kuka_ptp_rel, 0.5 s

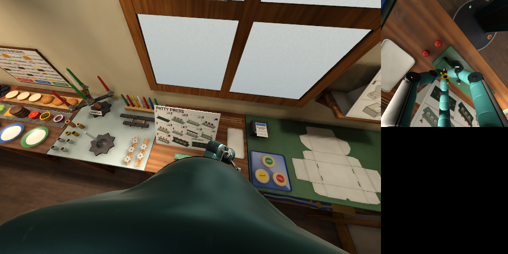R joints 15 -8 118 -34 -87 -126, 336 -130 125, 0 0 -100, -27 96 0, 13, tips 0 -14 151, 14 8 152, -13 7 152. Torso joints 828. Base. Camera 97 11 887, 50 9 -86, 17 -99 0

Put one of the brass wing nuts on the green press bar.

PTP_REL {A1 0.21, A2 -0.20, A3 -2.40, A4 -0.01, A5 2.26, A6 1.28}
GRIP(0.0)
